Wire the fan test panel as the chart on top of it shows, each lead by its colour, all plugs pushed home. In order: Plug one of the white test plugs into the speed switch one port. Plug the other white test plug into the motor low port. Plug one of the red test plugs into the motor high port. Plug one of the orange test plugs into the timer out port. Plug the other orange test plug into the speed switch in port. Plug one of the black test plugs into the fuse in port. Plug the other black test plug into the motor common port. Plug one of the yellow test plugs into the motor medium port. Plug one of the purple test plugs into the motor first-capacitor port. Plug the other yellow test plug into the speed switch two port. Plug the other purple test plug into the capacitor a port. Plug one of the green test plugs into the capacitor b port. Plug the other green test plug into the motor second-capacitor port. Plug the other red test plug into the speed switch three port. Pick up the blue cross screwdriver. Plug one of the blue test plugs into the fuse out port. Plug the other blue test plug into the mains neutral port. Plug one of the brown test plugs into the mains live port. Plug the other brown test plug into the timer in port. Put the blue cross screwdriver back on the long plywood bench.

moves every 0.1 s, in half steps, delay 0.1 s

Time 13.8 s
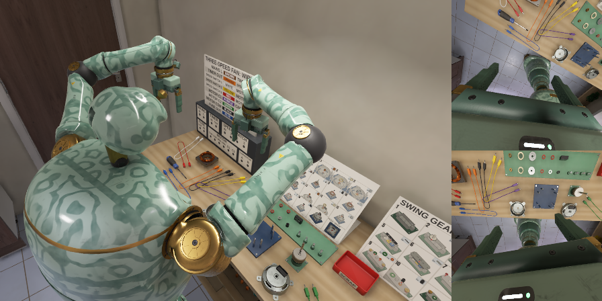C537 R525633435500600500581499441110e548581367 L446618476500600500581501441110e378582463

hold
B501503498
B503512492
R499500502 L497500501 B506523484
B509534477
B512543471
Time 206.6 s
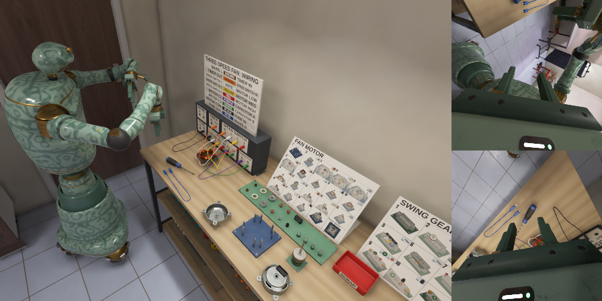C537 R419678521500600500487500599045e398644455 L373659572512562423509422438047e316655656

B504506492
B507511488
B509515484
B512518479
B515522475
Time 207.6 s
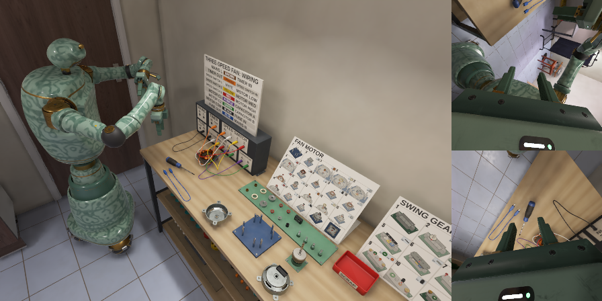C537 R422678523500600500504500600045e391644461 L385659580499563422499422437047e340655672

B525538457
B526539455
B527540455
B527541454
B527541454
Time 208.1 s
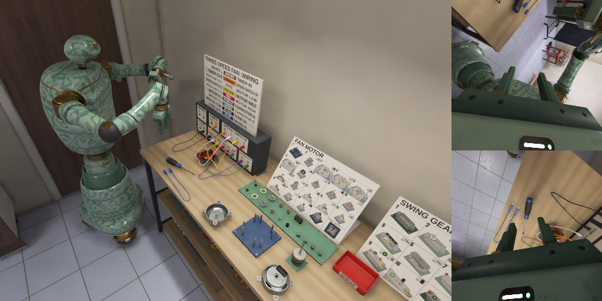C537 R426678524500600500521500598045e385644468 L399659587486563423488422439047e370655684

B527540454
B526539455
B525538457
B524536459
B522535461
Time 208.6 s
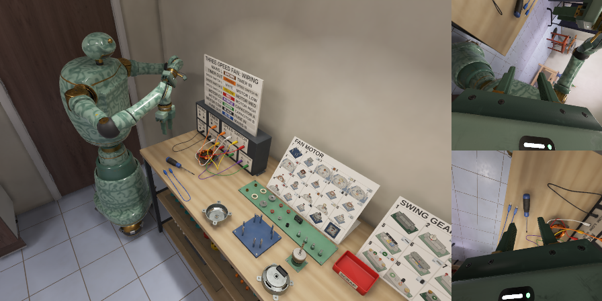C537 R431678525500600500537500593045e381644477 L415659592473562427478422441047e403655692

B521533463
B519529467
B517526471
B515523474
B513520477
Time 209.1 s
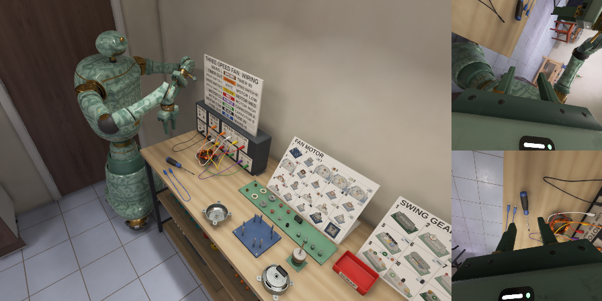C537 R434678525500600500549500587045e378644484 L427659593464562431471422445047e429655695

B510516482
B507512487
B505508492
B502503496
hold
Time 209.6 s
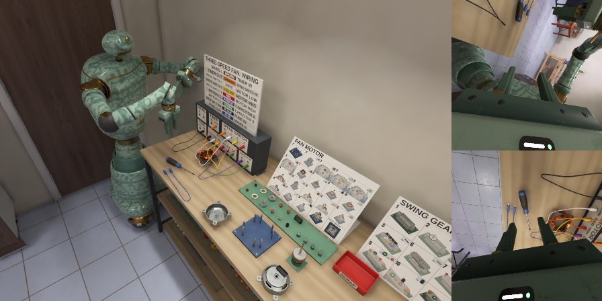C537 R435678525500600500553500585045e377644488 L432659593460562433468422446047e441655695

hold
hold
hold
R499526497
R498554495
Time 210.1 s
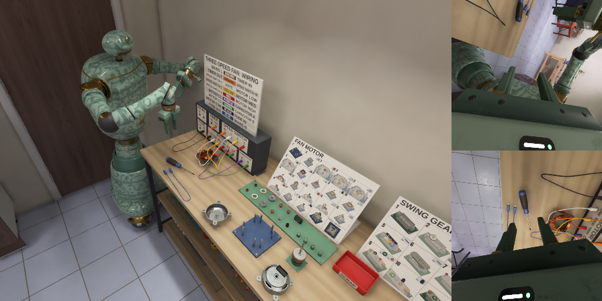C537 R435678525500600500553500585045e377644488 L432659593460562433468422446047e441655694

R497578492500502500500
R500592491500504500500
R501600489500506500500
R498598490
R498590490500504500500
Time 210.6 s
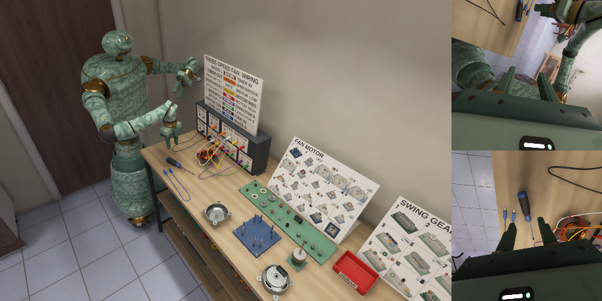C537 R435702522499600500556500583045e374660488 L432659593460562433468422446047e441655694

R499574493
R499544497
R498514499
hold
hold
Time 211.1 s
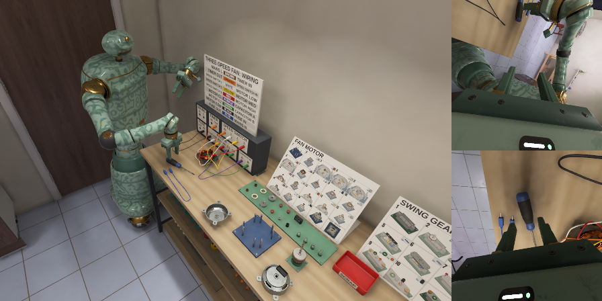C537 R435716521499600500557500582045e371669490 L432659593460562433468422446047e441655694

R500498500
hold
R500498500
R500496500
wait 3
R499530502500502500500e496526509
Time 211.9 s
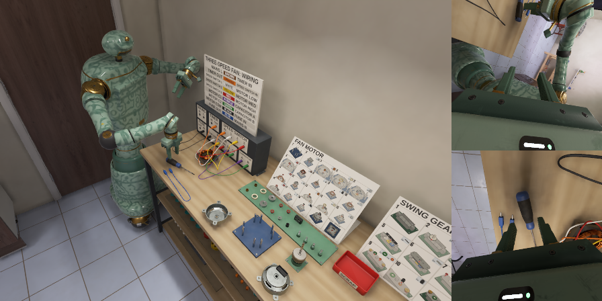C537 R435715521500600500557500582045e371669490 L432659593460562433468422446047e441655694

R500560504
R499570506
R499562502
R497540501
R497516501
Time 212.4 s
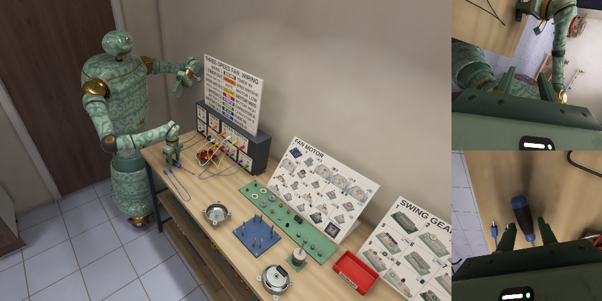C537 R435729521499600500558500582045e369678493 L432659593460562433468422446047e441655694

hold
hold
R500498500500502500460
R500498500500502500460
R499500502500500500467
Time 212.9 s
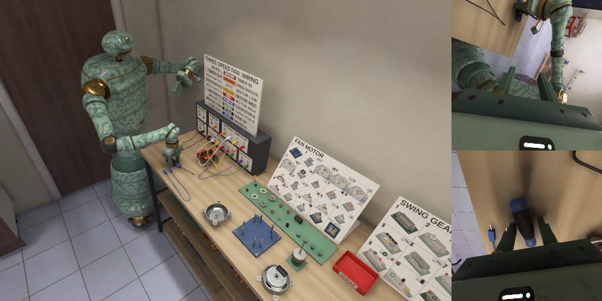C537 R435731521500600500558500581033e369679494 L432659593460562433468422446047e441655694

hold
R499494502
R499472502
R498442499
R499420497500504500500
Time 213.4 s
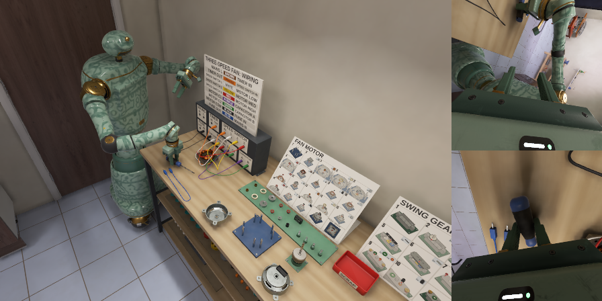C537 R435727522500600500558500581029e369678493 L432659593460562433468422446047e441655694

R500412500503510504500
R500418500505520507500
R500428500508530511500
R501432503510532511500
R501434507511532510500
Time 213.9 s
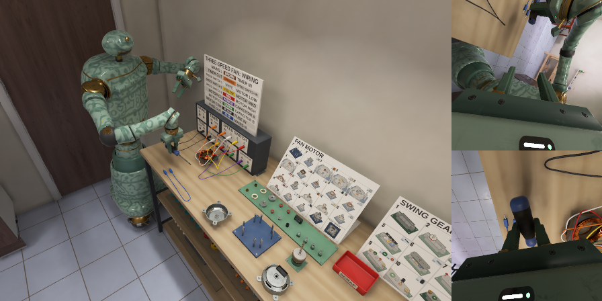C537 R435706522495600506572500570029e373664489 L432659593460562433468422446047e441655694

R498438517511534510500
R495442529513534511500
R495452542514532509500
R496462549513532506500
R493472556513532506500
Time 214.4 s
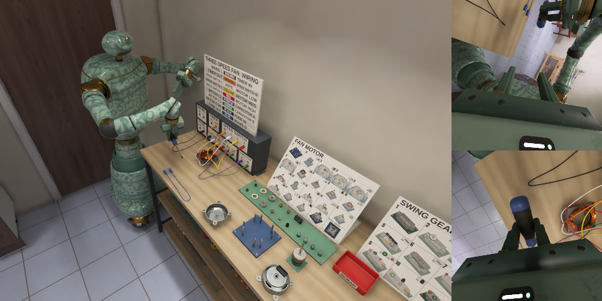C537 R435691529490598520590500544029e376652488 L432659593460562433468422446047e441655694

R493480561515532505500
R493484561516532503500
R494486564514532502500
R494486564514532502500
R494486564515532501500e499516502
